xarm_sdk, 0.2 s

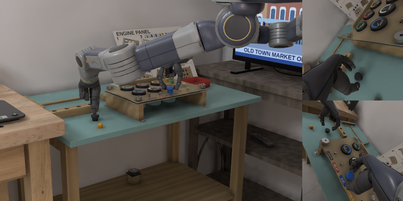R 590 -1 103, -1 1 -100, 87 50 0, 36, tips 15 21 124, 24 72 125, 7 72 125, -10 41 62, -21 39 58. L 660 296 48, 0 0 -100, -87 50 0, 42, tips 15 -18 124, 23 -75 125, 6 -75 125, -10 -40 66, -21 -40 59. Base. Camera -641 1024 500, 77 -58 -27, -60 -80 1
right.set_servo_cartesian([590.2, -0.7, 102.9, 179.9, -0.9, 120.1])
right.set_gripper_position(318)
right.move_thumb(15.1, 21.2, 124.3)
right.move_index(24.1, 72.0, 125.4)
right.move_middle(6.5, 72.2, 125.0)
right.move_ring(-9.9, 40.8, 62.0)
right.move_little(-21.3, 39.3, 58.1)
left.set_servo_cartesian([660.0, 295.8, 48.3, -179.9, 0.1, -119.9])
left.set_gripper_position(369)
left.move_thumb(14.6, -18.3, 124.0)
left.move_index(23.4, -74.9, 125.1)
left.move_middle(6.1, -75.0, 125.1)
left.move_ring(-10.1, -39.9, 66.2)
left.move_little(-21.0, -39.6, 59.4)
base.move(0.0, 0.0, 0.0)

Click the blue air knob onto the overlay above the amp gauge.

right.set_servo_cartesian([589.9, 0.2, 112.0, 179.9, -0.4, 120.1])
right.set_gripper_position(317)
right.move_thumb(15.3, 21.0, 124.3)
right.move_index(24.1, 72.1, 125.4)
right.move_middle(6.5, 72.3, 124.9)
right.move_ring(-10.0, 40.7, 63.3)
right.move_little(-21.1, 39.3, 59.2)
left.set_servo_cartesian([660.0, 295.8, 48.2, -179.9, 0.1, -119.9])
left.set_gripper_position(371)
left.move_thumb(14.8, -18.0, 124.0)
left.move_index(23.4, -75.0, 125.1)
left.move_middle(6.1, -75.0, 125.0)
left.move_little(-20.7, -39.5, 59.5)
